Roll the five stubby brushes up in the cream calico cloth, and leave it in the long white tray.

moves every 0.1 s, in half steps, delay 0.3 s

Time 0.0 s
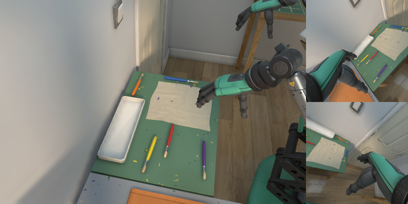C544 R596626478500600500412500548096t515488623i521606624m504606625r487607622l472604602e666611528 L554633386499600500587501451096t515512623i521394624m504394625r487393622l472396602e616642329

hold
B503502506
B509509519
B518518537
B524525552
B528529560
L497502497 B528529560
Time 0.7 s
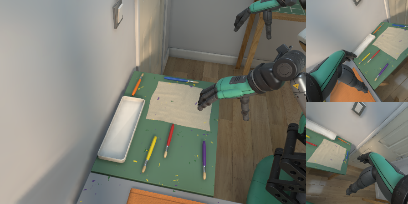C544 R592626474499600500411500545096t515488623i521606624m504606625r487607622l472604602e661611527 L553632381499600500589501455096t515512623i521394624m504394625r487393622l472396602e617642327

R504496499 B525525554
B519519542
B511511524
hold
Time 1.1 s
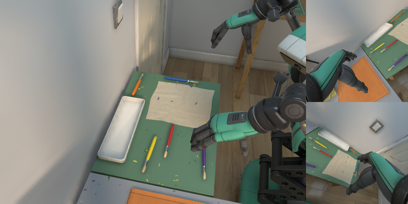C544 R567627447500600500404500528096t515488623i521606624m504606625r487607622l472604602e629611514 L546634349499600500596501471096t515512623i521394624m504394625r487393622l472396602e619642309

hold
hold
hold
hold
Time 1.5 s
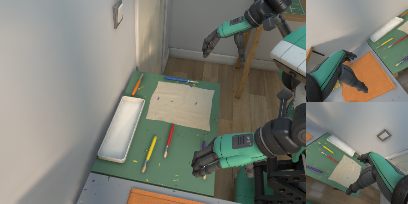C544 R561626437500600500403500522096t515488623i521606624m504606625r487607622l472604602e615611505 L546633338499600500597501477096t515512623i521394624m504394625r487393622l472396602e622642300

hold
hold
hold
R502494501 L502494501
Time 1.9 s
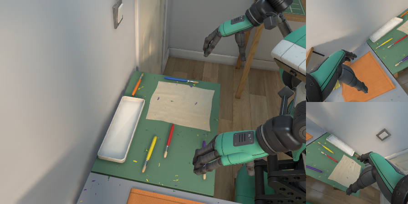C544 R561626438500600500403500523096t515488623i521606624m504606625r487607622l472604602e615611506 L546633338499600500597501477096t515512623i521394624m504394625r487393622l472396602e622642301

R505480497e492494497 L504480499e505484497
R507460498501500503500e491480495 L507460498501500503500e510464495
R509446499e497466495 L507446498e516444497
R506444500e501462492 L507444498e519432500
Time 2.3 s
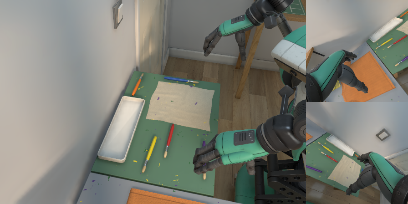C544 R562625438500600500403500523096t515488623i521606624m504606625r487607622l472604602e615611505 L546632339499600500597501477096t515512623i521394624m504394625r487393622l472396602e622642301

R500452500e502464494 L502452501e517436499
R496460501e505464497 L496460501e515442499
R496466501e505464497 L494466500e511448497
R496470501e504466499 L496470501e509450497
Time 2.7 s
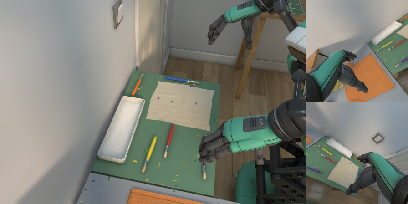C544 R563613438499600501403499523096t515488623i521606624m504606625r487607622l472604602e614605504 L548620338498600501597502477096t515512623i521394624m504394625r487393622l472396602e625630300

R495480503498500499500e503472503 L495478503498500499500e508458494
R493496502499500497500e497490503 L495494503
hold
hold
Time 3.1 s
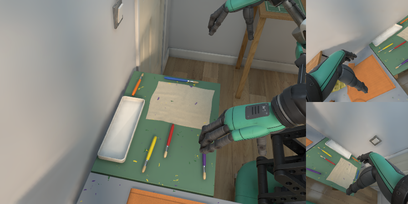C544 R562606438499600501403499522096t515488623i521606624m504606625r487607622l472604602e615596503 L547613338498600500597502477096t515512623i521394624m504394625r487393622l472396602e628618300

L500498500
hold
L504496499
Li499500500m500507500r500502500
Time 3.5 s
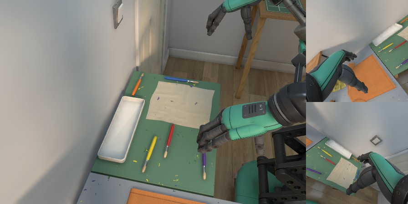C544 R561607438501600500403500523096t515488623i521606624m504606625r487607622l472604602e615595503 L546614339499600500597501477096t515512623i521394624m504394625r487393622l472396602e629615300

Li497500500m500533494r500520501l501508504
Li495500500m501556473r501552487l503537506
Li495500500m502552456r502563458l507561486
Lm502529460r502544447l507555457
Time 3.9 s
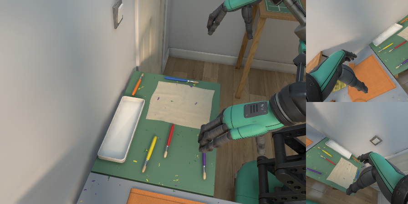C544 R561606438500600500403500523096t515488623i521606624m504606625r487607622l472604602e615595503 L546613339499600500597501477096t515512623i521394624m504398625r487395622l472396602e629616300

Lm501509477r502516459l505528452
Lm501503492r501502485l501504471
Lm500501494l500499491
Lm500500496r500500498l500500497
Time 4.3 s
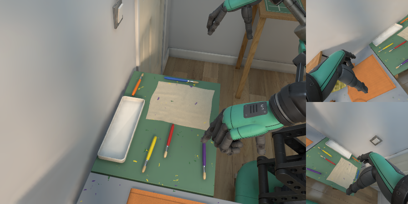C544 R561606438500600500403500523096t515488623i521606624m504606625r487607622l472604602e615595503 L546613339499600500597501477072t515512623i515395624m506456582r489460577l480461578e629616300

Lr500500498
Ri499500500m500491500r500498500 Ll500500499
Ri497500500m500470494r500475500l501490505 Lr500500499
Ri495500500m501447474r501445484l504460505
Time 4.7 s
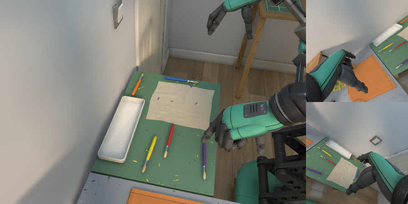C544 R561606438500600500403500523096t515488623i521606624m504606625r487607622l472604602e615595503 L546613339499600500597501477072t515512623i515395624m506457575r490461568l479461560e629616300

Ri495500500m502448453r502440459l507438484 Lr500499499
Rm502469456r502460446l506447457
Rm501490474l503474455 Lr500499499
Rl500497472
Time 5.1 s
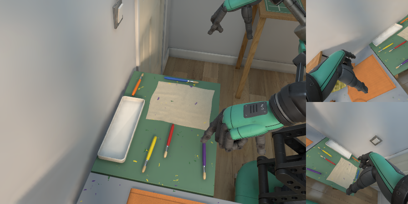C544 R561606438500600500403500523081t515488623i517605624m505563611r488566615l474579610e615595503 L546613339499600500597501477072t515512623i515395624m506457574r490461567l479461560e629616300

Rm500499498l500500493
Rr500500499l501500498
Rl501500498
Rl501500498
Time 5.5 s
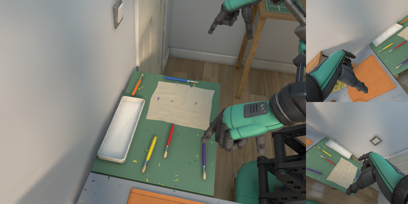C544 R561606438500600500403500523072t515488623i515605624m506544575r490540567l478539562e615595503 L546613339499600500597501477072t515512623i515395624m506457574r490460566l479461560e629616300

hold
R499500502t500501500i500496501l500500499 Lt500499500i500505501
R494522519500512500500t500506502i500488502e512496515 L502526520t500494502i500512502
R486554542500526500500t500511502i500483498e528490530 L506562544501498498500t500489501i500517497
R481572557500534500500t500514501i500486495e524498535 L508584559501496498500t500486501i500514494
R480576561500538500500t500512499i500489488e520500530 L507588561500496500500t500488498i500512487
R478576560500538500500t500509495i501489485e515504526 L507588561500496500500t500491493i501511485
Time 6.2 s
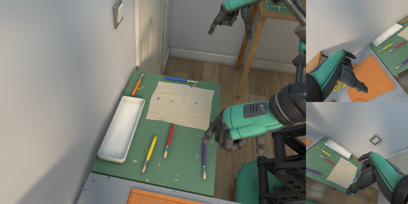C544 R561608439500600500403500526068t515489623i515601625m506543574r490540567l479539560e616595504 L546615340499600500597501477067t515511623i515400625m506457574r490460566l479461560e628617299

R478576558500536500500t500509488i501489488e507512523 L507588561t500490487i501511489
R478576558500536500500t500511484i501490494 L509588562501498498500t500489484i501510495
R480576559502538501500t501509486i501492498 L509590560501496498500t501489488i501503499
R480576559502538501500t501511492i501495500 L508588559500496500500t501488494i500504500
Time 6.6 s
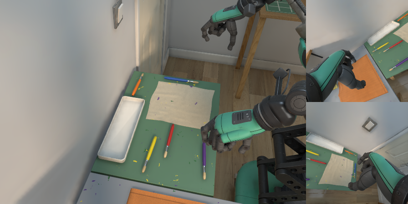C544 R556625452500600500414500551042t515505624i516581614m506543574r490540567l478539560e620595511 L548634353499600500598501480041t515495623i515420613m506457574r490460566l479461560e620635298

R481576557500536500500t500504499i500499499r500500499 L508588559t500499500m500500499
R481576557500536500500t500502499i501496499m500500498r500501498l500501498 L509588560500498500500t500502500i500501500m500499500
R480576559502536501500t500501499i500499500m500501500r500501500l501500500 L508590559500496500500t500498499i500501500m500499500
R478578558502538501500t501503499i500500501 L508590559500496500500i500501500m500500501
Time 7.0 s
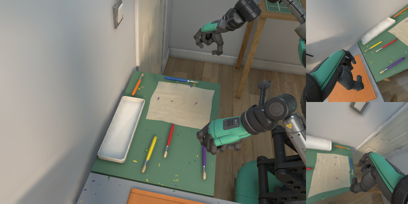C544 R552642465500600500431500573024t516517607i517570608m506543574r490540567l478539560e619600516 L549654367500600500598500482024t516481607i517428608m506457574r490460566l479461560e616647300

R479578556500538500500t500504500m500500501r500500501 L508590558
R479576556500536500500t500501500i500499500 L508590558500496500500t500499500
R481576557500536500500t500502499i500497499m500500498r500500498l500500498 L509590556t501498499i501504499m500500498r500500498l500500499
R481578557500536500500t500501500i500501500m501500500r501500500l500501500 L506580546500496500500t501498500i500500499m500500499r499500500l500499500
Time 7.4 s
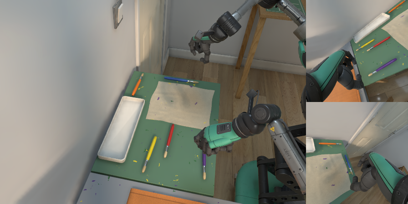C544 R548659478500600500454500589020t517521606i517569607m506544574r490541566l479539560e616607518 L551673380500600500599500485021t516479607i517430608m506456574r490460566l479461560e611654303

R480578554500536500500i500501500m500500501 L504564531t500499500i500499500r499500500l500499500
R480578554502536501500m500500501r500500501l500500501e482534492 L503538516m500500501r500500501l500500501
R482578553502538501500 L503514505
R486568542501538503500
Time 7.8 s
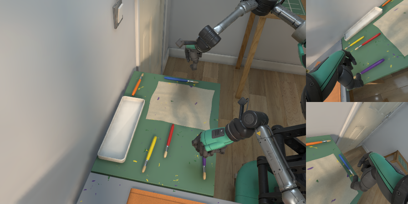C544 R544674488500600500477500597017t517523606i517568607m506544573r490540565l479539559e613616519 L552690390500600500599500487017t517476606i517432607m506456574r490460565l479461559e607668311

R490558530499536502500
R494534517500524500500
R498512506500510500500
hold
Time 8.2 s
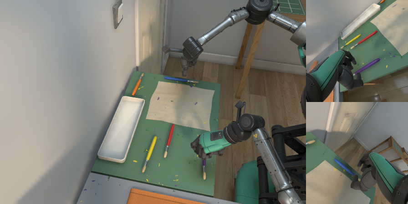C544 R539693501500600501509499600017t517524607i517569608m506544574r490540566l479539560e608624517 L552697394500600500599500488018t517476606i517430608m506456574r490460566l478461560e607671313

hold
hold
hold
R500522500 L496524501
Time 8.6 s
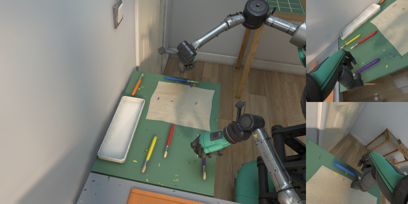C544 R538697503500600500520500598017t517524607i517569608m506544574r490540566l479539560e607627515 L552697394500600500599500488018t517476606i517430608m506456574r490460566l478461560e607671313

R501544498500502500500 L493546502
R501548498 L495548503
R498536499 L497536501
R500524500 L502524501
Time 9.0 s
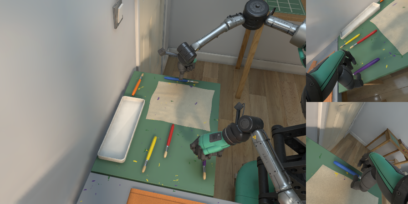C544 R538701503500600500520500598017t517524607i517569608m506544574r490540566l479539560e606628515 L552701394500600500599500488018t517476606i517430608m506456574r490460566l478461560e608671313

R502516501 L503516499
R502512501 L503514499
R500510500 L503516499i500500501
R498506499 L503518499
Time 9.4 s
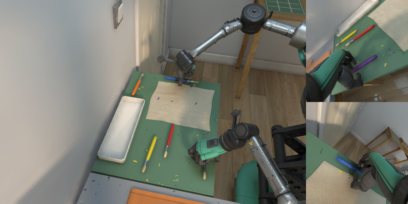C544 R538708503500600500521500598017t517524607i517569608m506544574r490540566l479539560e605632514 L551708394500600500599500488018t517476606i517430607m506456574r490460566l478461560e610673313

Lt500497500i500502500m500500499r500500499l500500499
Lt501495500i501504500m500500497r500500497l501500497
Ri500501500
Rt501503500i500498500 L501514498i500503501m500500497r500500497l501499497
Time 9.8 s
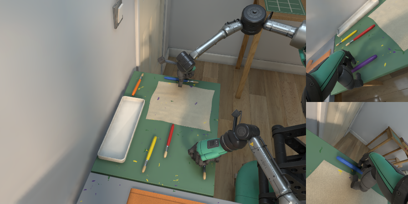C544 R539709503500600500521500598017t517524606i517569607m506544574r490540566l479539560e605633513 L551708394499600501599501488018t517476605i517430606m506456574r490460566l478461560e610673312

R498502499t501505500i500496500 L500508500m500500497r500500497l501500497
L500502500
R500500500i501496501 Lt500498500i500502500m500500497r500500497l500500498
Ri500496501 Lt500498500i500503500m500500497r500500497l500500498
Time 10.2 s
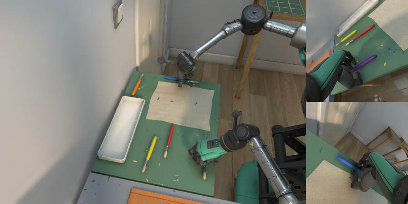C544 R539709503500600500521500598016t517525606i517569607m506544574r490540566l479539560e605633513 L551708394499600501599501488013t517473605i518433605m506456571r490460563l479460557e610673312

Rt500501501i500496501 L503502499t500498500m500500497l500500498
Rt500502500i500495500 Lt500498500m500500497r500499497l500499498
Rt500503500i501495500 Lt500498500i500502501m500500497l500499498
Rt500504500i501495500 Lt500498500i500502501
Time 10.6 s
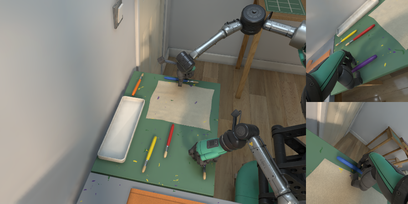C544 R538709503500600500521500598009t517529606i518564608m506544574r490540566l479539560e605633514 L551708394500600500599500488009t517470605i518435606m506456567r490460559l479460554e610674313

Ri500495500 Lt501498500i500503501m500499498r499499499l500499499
Rt500503500i500495500 Lt501498500i500503500
Rt500500499i500498499 Lt501497500m500499499r499499499l500499499
Rt501504498i501495498m500500497r500500497l500500498 Li500503500r500498499
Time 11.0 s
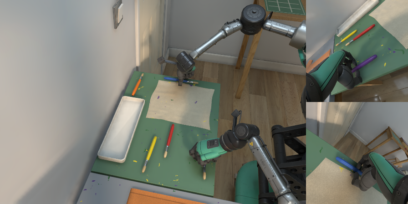C544 R538709503500600500521500598004t517532606i519559608m506544574r490540566l479539560e605633514 L551708394500600500599500488006t517467605i518437606m506456564r490459557l479460552e610673312

Rt501505497i501495497l501500497 Lt500498499
Rt501505498m500500497r500500497 Lt500498499
Ri501495498m500500497r500500497l501501497 Lt500498499i500503500
R500500500m500500497r500500497 L500500500500500500500
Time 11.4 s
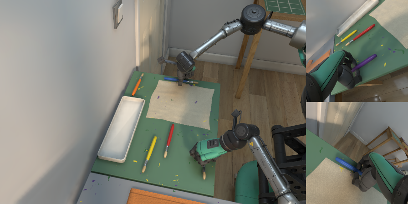C544 R538709503500600500521500598003t517532606i518557608m506544573r490540566l479539560e605633514 L551708394500600500599500488003t518465605i518439606m506455563r490458556l478458551e610673312

Rm500500497l500500498 Lt500498500
Rt500504498m500500497r500500497l500500498 Lt500497499
Li500503499
Rm500500497r500501497l500501498
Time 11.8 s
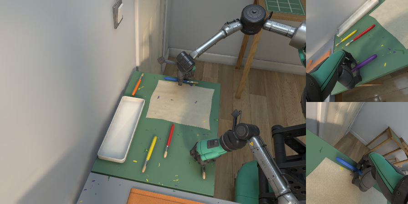C544 R539709503500600500521500598002t518534606i519557608m506544569r490540561l479540555e605633514 L551708394499600501599501488002t518465605i518440607m506455563r490457556l478458551e610673312

R500496500 L500498500
R500478500m500500497r500501498l500501498 L500480500
R500458500 L500458500
R502448501 L500448500i501504499
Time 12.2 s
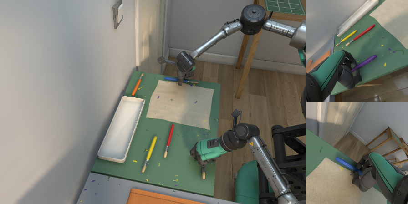C544 R538709503500600500521500598001t518534606i519557608m506544566r490541558l479540553e605633514 L551708394499600501599501488002t518465605i518440607m506455563r490457556l478458551e610673312

R502450501t500504498i501494497m500501499r499501499l500501499 L500452500
R500470500 L500468500
hold
Lt500496499
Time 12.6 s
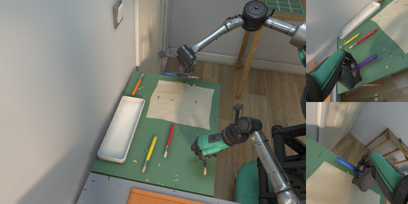C544 R539700503500600500521500598001t518534606i519557608m506544563r490541557l478541552e606630515 L551699394499600500599501488002t518465605i518441607m506455563r490457556l478458551e608672313

hold
L500500506
L498500544500502500500
L496500581
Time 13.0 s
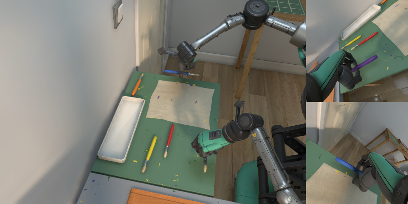C544 R538698503500600500521500598002t517534606i519557608m506545563r490542556l478542551e606628515 L551697394500600500599501488002t517465606i519441607m506455563r490457556l478458551e607672313

L494498599500504500500
L495498602500506500500
L495500602
L496500600500504500500e456512593
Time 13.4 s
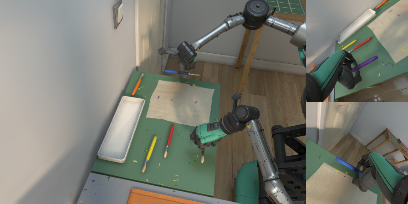C544 R538698503500600500521500598002t517534606i519557608m506545563r490542556l478542551e606628515 L550697405500600500599500486002t517465606i519441607m506455563r490457556l478458551e601678322

L496500600500504500500e462504589
L494502599500504500500e470500589
L496502600500504500500
L496502600502504501500
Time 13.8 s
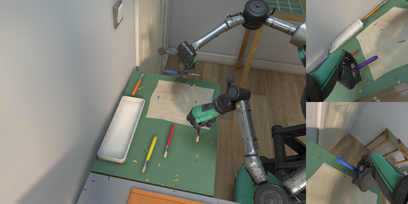C544 R538698503500600500521500598002t517534606i519557608m506545563r490542556l478542551e606628515 L549697428500600500599500483002t517465606i519441607m506455563r490457556l478458551e590684344

L497506598502504501500t501496499i500504498
L496508594502504501500e486480573
L495510578502504501500e482470553
L496514556502504501500e490478537
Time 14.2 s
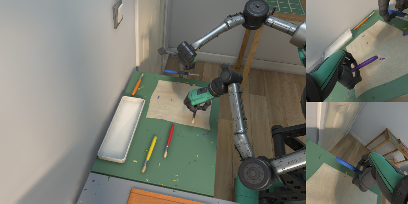C544 R538698503500600500521500598002t517534606i519557608m506545563r490542556l478542551e606628515 L548697450501600499598499480002t517465606i519441607m506455563r490457556l478458551e585683364

L499510527
hold
hold
hold
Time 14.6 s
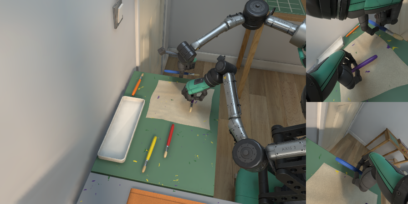C544 R538698503500600500521500598002t517534606i519557608m506545563r490542556l478542551e606628515 L547700465501600499597499477002t518465606i518441607m506455563r490457556l478458551e582678377

L500500500
hold
L500510500
L499530502500498500500
L499538502
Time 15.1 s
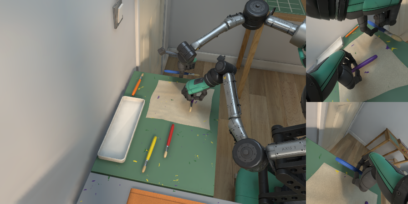C544 R538698503500600500521500598002t517534606i519557608m506545563r490542556l478542551e606628515 L547700465500600500597500477002t518465606i518441607m506455563r490457556l478458551e582678378

L502528501
L503516497t501498499i501502499
L503508499t500500499i500501500
Lt500501500i500499500
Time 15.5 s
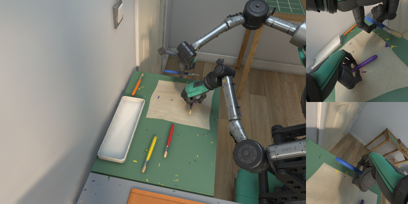C544 R538698503500600500521500598002t517534606i519557608m506545563r490542556l478542551e606628515 L547705465501600500598499478002t518465606i518441607m506455563r490457556l478458551e583680378

Lt500502500i500498500
L500500500t500502501i500497500
L500494500t500502501
R501498492498492499500 L500480500t500505501i499494501m500500501r500501501l500500501
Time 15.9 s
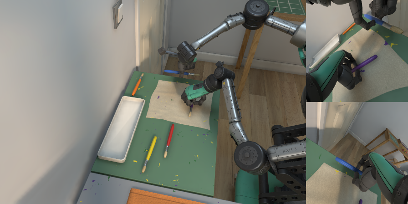C544 R538698503500600500521500598002t517534606i519557608m506545563r490542556l478542551e606628515 L547707465500600500598500478003t518466606i518441607m506455563r490457556l478458551e584681377

R501496479493478496500 L502466501t500505501m500501505r500502504l500501503
R502496469491468495500 L493458483t500505499i499495500m500500506r500501503l501503504
R503496465489464494500 L476456452t499505500i499496500m500500506r500502506l500501504
R503496465489462494500 L463462428m500500506r500501504l500501502e484486442
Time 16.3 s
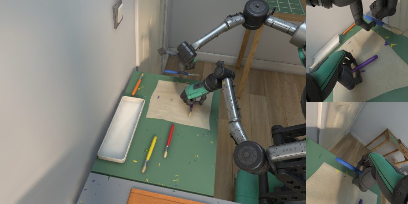C544 R538698502500600500518500598002t517534606i519557608m506545563r490542556l478542551e607628515 L547705465500600500598500478007t518469607i518437607m506455563r490457556l478458551e584681377

R501496466489464494500 L456472416t499502500m500501505l500500502
R501496466490464492500 L455482413m500501504r500500502
R501496466490464492500 L455488413r500500502l501500502
R501498466489464494500 L455492413500502500500r500500502
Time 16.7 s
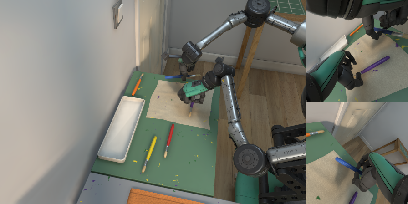C544 R539697495506600493492508599002t517534606i519557608m506545563r490542556l478542551e608626517 L543697456500600500598500478016t517475607i517431607m506456570r490460562l478460555e581678371

R501498466489464494500 L456496411r500500502l501500502
R503498465489464494500 L456500411r500500502l500500502e513486429
R501498465489464494500 L456502411
R501498465489464494500 L463508422
